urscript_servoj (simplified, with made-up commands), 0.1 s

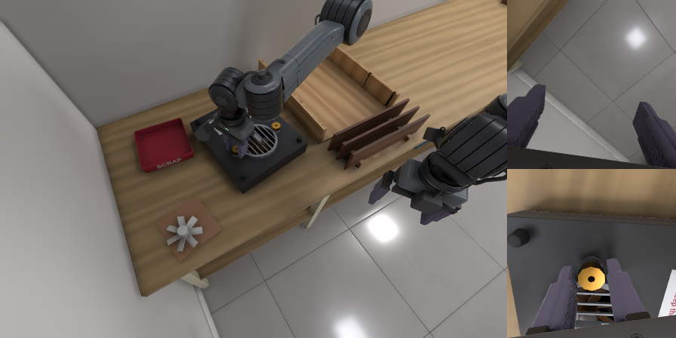R joints 14 -2 19 75 70 -83 106, 425 -404 81, 0 0 -100, -23 -97 0, 34. L joints 14 -8 -28 83 -2 -99 31, 463 7 162, 0 0 -100, 0 100 0, 94. Torso joints 639. Base. Camera 764 -181 628, -46 -23 -85, -43 90 -1
right: servoj([0.2492, -0.0336, 0.3261, 1.3052, 1.2260, -1.4543, 1.8433])
right: rq_move(163)
left: servoj([0.2468, -0.1407, -0.4875, 1.4441, -0.0363, -1.7278, 0.5418])
left: rq_move(0)
set_torso([0.639])
set_base([0.000, 0.000, 0.0000])

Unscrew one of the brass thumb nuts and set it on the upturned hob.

right: servoj([0.2583, -0.0404, 0.3382, 1.2977, 1.2461, -1.4421, 2.0093])
right: rq_move(255)
left: servoj([0.2465, -0.1406, -0.4874, 1.4434, -0.0364, -1.7269, 0.5418])
set_base([0.000, 0.000, -0.0003])
